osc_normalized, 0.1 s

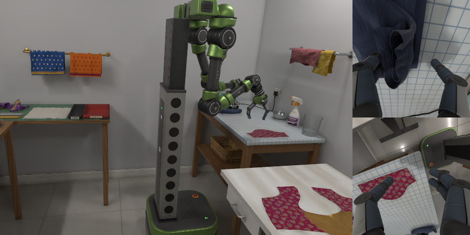R 410 -147 1003, -5 0 -100, -97 24 5, 75, tips 0 -47 145, 12 45 146, -12 45 147. L 542 523 885, 0 6 -100, -3 100 6, 88, tips 0 51 147, 12 -54 147, -12 -54 147. Base. Camera -485 -1635 1478, 23 93 -30, 97 -22 6

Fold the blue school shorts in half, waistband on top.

[0.000, 0.000, 0.000, 0.000, 0.000, 0.000, -0.19, 0.000, 0.000, 0.000, 0.000, 0.000, 0.000, 0.000, 0.000, 0.000, 0.002, 0.001, 0.006, 0.000, 0.000, 0.000, -0.40, 0.000, -0.023, 0.000, 0.000, 0.028, 0.003, 0.000, 0.027, -0.002, 0.000, 0.000, 0.000]
